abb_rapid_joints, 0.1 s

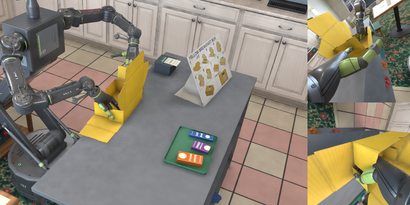R joints 59 37 -68 101 51 -61 -70, 561 -104 849, 79 -16 -59, -22 82 -52, 0, tips 18 39 125, 22 56 121, 6 48 110, -16 126 113, -30 108 100. L joints 70 71 -74 103 115 -52 -45, 457 252 912, 6 -16 -99, -41 89 -17, 89, tips 116 -43 47, 27 -143 97, 6 -151 105, -18 -144 98, -38 -123 85. Torso joints 375. Base. Camera 1255 -1318 1946, -30 76 -58, 90 42 8
T_ROB_R: MoveAbsJ [59.2,36.6,-68.5,101.4,50.9,-61.0,-70.0], vmax, fine, tool0;
T_ROB_R: g_MoveTo 0.0;
T_ROB_R: Set_thumb [18.1,39.0,124.9];
T_ROB_R: Set_index [21.6,55.7,120.5];
T_ROB_R: Set_middle [6.1,48.3,110.5];
T_ROB_R: Set_ring [-16.5,126.3,113.0];
T_ROB_R: Set_little [-29.6,107.7,100.2];
T_ROB_L: MoveAbsJ [69.7,71.2,-73.6,103.0,114.9,-52.3,-45.5], vmax, fine, tool0;
T_ROB_L: g_MoveTo 89.1;
T_ROB_L: Set_thumb [115.8,-42.8,47.4];
T_ROB_L: Set_index [26.7,-143.1,97.2];
T_ROB_L: Set_middle [5.8,-150.6,105.0];
T_ROB_L: Set_ring [-17.8,-144.4,97.8];
T_ROB_L: Set_little [-38.0,-123.0,85.3];
Set_torso [374.9];
Set_base [0.0,0.0,0.0];

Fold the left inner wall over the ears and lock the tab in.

T_ROB_R: MoveAbsJ [58.4,36.4,-70.2,101.2,47.2,-61.5,-69.7], vmax, fine, tool0;
T_ROB_R: Set_thumb [19.5,58.9,116.9];
T_ROB_R: Set_index [20.7,44.8,115.0];
T_ROB_R: Set_middle [4.5,42.9,108.3];
T_ROB_R: Set_ring [-7.7,129.0,110.9];
T_ROB_R: Set_little [-29.6,107.7,100.3];
T_ROB_L: MoveAbsJ [69.2,69.7,-72.8,101.8,116.9,-51.6,-46.9], vmax, fine, tool0;
T_ROB_L: g_MoveTo 59.0;
T_ROB_L: Set_thumb [87.7,-16.6,98.5];
T_ROB_L: Set_index [20.7,-86.6,125.7];
T_ROB_L: Set_middle [3.7,-94.0,125.4];
T_ROB_L: Set_ring [-12.9,-95.1,121.1];
T_ROB_L: Set_little [-27.7,-96.0,107.0];
Set_base [-0.1,0.0,0.0];
